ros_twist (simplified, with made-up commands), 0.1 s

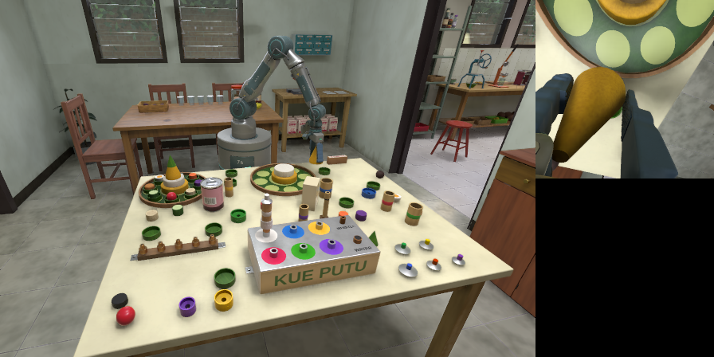R 243 413 100, 0 0 -100, -95 -32 0, 74. Base. Camera 1707 194 694, -89 -2 -45, -3 100 1

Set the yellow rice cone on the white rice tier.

twist: {linear: {x: 0.082, y: -0.196, z: 0.042}, angular: {x: 0.00, y: -0.03, z: -0.67}}
gripper: {position: 0.073}
cmd_vel: {linear: {x: 0.000, y: 0.000}, angular: {z: 0.00}}
